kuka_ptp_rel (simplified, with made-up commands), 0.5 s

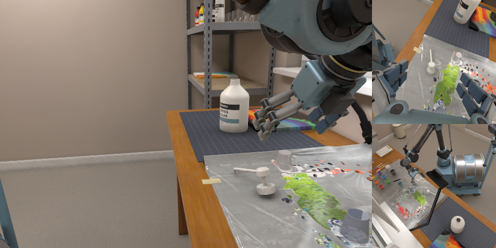R joints -52 10 111 37 92 -93, 502 555 187, -51 35 -79, 58 82 -1, 120. Camera 644 48 353, -59 75 -30, 79 62 -2

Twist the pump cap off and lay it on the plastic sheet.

END
